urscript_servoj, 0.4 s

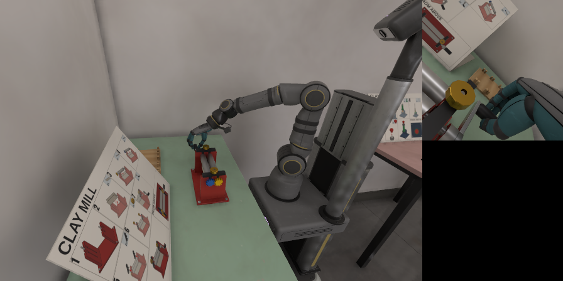R joints 26 -11 -10 126 48 34 -69, 425 -153 102, 18 2 -98, 98 -1 18, 12, tips 11 27 104, 16 51 105, 3 52 105. Torso joints 386. Base. Camera 521 568 536, -19 -85 -48, -98 19 5
servoj([0.4541, -0.1838, -0.1672, 2.1955, 0.8393, 0.5859, -1.2003])
rq_move(216)
set_thumb([0.011, 0.027, 0.104])
set_index([0.016, 0.051, 0.105])
set_middle([0.003, 0.052, 0.105])
set_torso([0.386])
set_base([0.000, 0.000, 0.0000])

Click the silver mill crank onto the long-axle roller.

servoj([0.4584, -0.1554, -0.1862, 2.1690, 0.8516, 0.6094, -1.2272])
rq_move(254)
set_thumb([0.015, 0.049, 0.095])
set_index([0.017, 0.036, 0.099])
set_middle([0.004, 0.043, 0.101])
set_base([0.000, 0.000, 0.0003])
